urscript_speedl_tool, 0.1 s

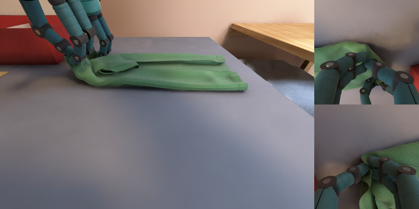R -159 120 368, 4 99 14, 98 -2 -20, 0, tips 0 -6 141, 12 9 144, -12 8 144. L -150 82 254, 0 97 24, -96 -6 27, 0, tips 0 5 143, 12 -5 144, -12 -6 145. Base. Head 0 38. Camera 940, 0 62 79, 100 0 0

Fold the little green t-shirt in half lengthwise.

speedl(in_tool([0.018, 0.008, -0.045, 0.02, 0.00, -0.15]), a=5) # right
rq_move(255) # right
set_thumb([0.000, 0.000, 0.000]) # right
set_index([0.000, -0.017, 0.005]) # right
set_middle([0.000, 0.000, 0.000]) # right
speedl(in_tool([0.000, 0.000, 0.000, 0.00, 0.00, 0.00]), a=5) # left
rq_move(255) # left
set_thumb([0.000, 0.000, 0.000]) # left
set_index([0.000, 0.000, 0.000]) # left
set_middle([0.000, 0.000, 0.000]) # left
set_base([0.000, 0.000, 0.00])
set_head([0.00, 0.00])
